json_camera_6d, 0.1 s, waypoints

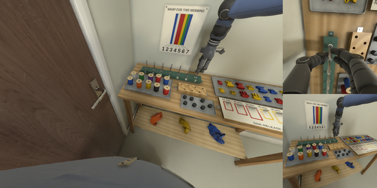R 427 -186 725, -1 64 77, -30 73 -61, 4, tips 0 -11 176, 15 10 176, -15 21 178. Base. Camera 541, -1 -65 -76
{"arm": {"position": [0.427, -0.186, 0.725], "rotation": [0.953, 0.237, -0.189, -0.303, 0.733, -0.609], "gripper": 0.004, "thumb": [0.000, -0.011, 0.176], "index": [0.015, 0.010, 0.176], "middle": [-0.015, 0.021, 0.178]}, "base": [0.000, 0.000, 0.000]}

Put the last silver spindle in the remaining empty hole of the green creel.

{"arm": {"position": [0.427, -0.184, 0.727], "rotation": [0.953, 0.237, -0.190, -0.303, 0.733, -0.608], "gripper": 0.000, "thumb": [0.000, 0.006, 0.167], "index": [0.015, -0.016, 0.162], "middle": [-0.015, 0.021, 0.178]}, "base": [0.000, 0.000, 0.000]}
